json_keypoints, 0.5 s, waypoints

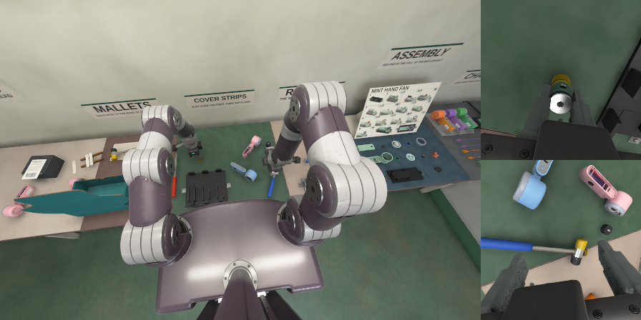R 363 -189 171, 36 0 -93, 93 4 36, 94. L 514 177 54, 1 0 -100, -100 -9 -1, 28. Base. Camera 6 -8 905, 47 -6 -88, -12 -99 0
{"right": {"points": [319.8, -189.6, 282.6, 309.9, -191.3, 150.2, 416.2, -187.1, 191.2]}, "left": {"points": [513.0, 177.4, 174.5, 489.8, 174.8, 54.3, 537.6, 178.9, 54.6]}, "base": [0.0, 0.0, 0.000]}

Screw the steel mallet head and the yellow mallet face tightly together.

{"right": {"points": [322.6, -186.4, 301.3, 344.1, -188.9, 177.6, 408.9, -175.3, 210.8]}, "left": {"points": [511.0, 176.6, 197.1, 502.1, 176.3, 77.0, 522.0, 178.0, 77.2]}, "base": [0.0, -0.1, 0.000]}
